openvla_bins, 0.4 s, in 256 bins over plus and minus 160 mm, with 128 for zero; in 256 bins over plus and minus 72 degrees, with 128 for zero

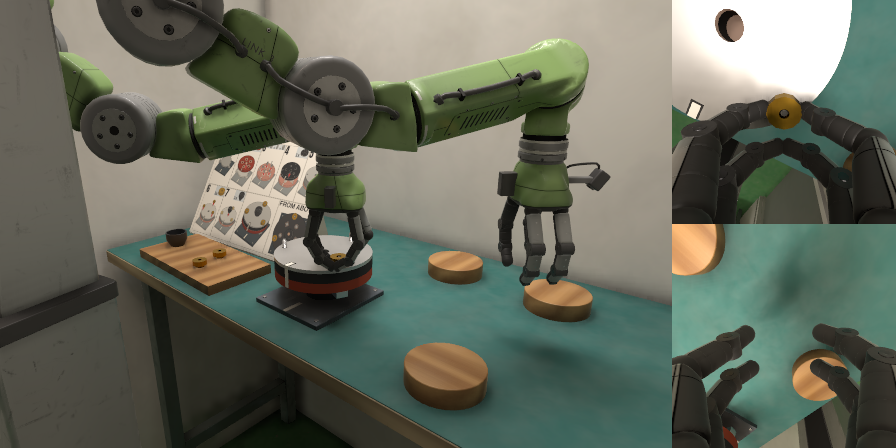R 273 58 678, 2 95 30, 3 30 -95, 49, tips 18 -33 147, 18 33 146, -18 33 147, -18 -32 147. L 2 61 791, 2 95 30, 98 4 -20, 22, tips 18 19 146, 18 -19 146, -18 -6 142, -18 5 142. Base. Camera 406, -2 -95 -30

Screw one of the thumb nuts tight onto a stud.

128 128 128 128 128 128 101 128 128 128 128 128 128 128 128 128 128 128 128 125 128 129 129 151 135 13 128 128 128 128 128 128 128 128 128 128 128 128 128 128 128
